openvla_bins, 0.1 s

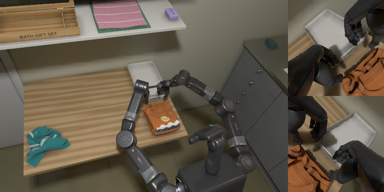R 121 -8 1516, -16 79 59, -63 -55 55, 31, tips 15 24 124, 21 70 125, 4 70 125, -13 70 122, -27 72 109. L 20 17 1486, 13 72 68, 5 68 -73, 31, tips 15 -24 124, 21 -69 125, 4 -70 125, -13 -70 122, -28 -72 109. Base. Camera 1244, 9 -63 -77

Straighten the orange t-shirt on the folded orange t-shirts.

129 126 124 128 128 128 84 128 128 128 128 128 128 128 128 128 128 128 128 128 128 128 128 126 124 131 127 129 83 128 128 128 128 128 128 128 128 128 128 128 128 128 128 128 128 128 128
